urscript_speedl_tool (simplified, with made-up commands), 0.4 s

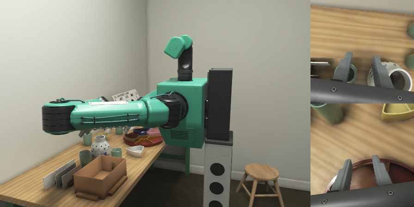R -200 475 1463, -54 82 -16, -28 1 96, 36. L -375 389 1153, -57 76 29, 45 -1 89, 36. Base. Camera 559, 0 20 98, 100 1 0

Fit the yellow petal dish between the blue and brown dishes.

right: speedl(in_tool([0.041, 0.042, 0.033, -0.41, 0.01, 0.59]), a=5)
right: rq_move(172)
left: speedl(in_tool([0.000, 0.000, 0.000, 0.00, 0.00, 0.00]), a=5)
left: rq_move(172)
set_base([0.000, 0.000, 0.000])
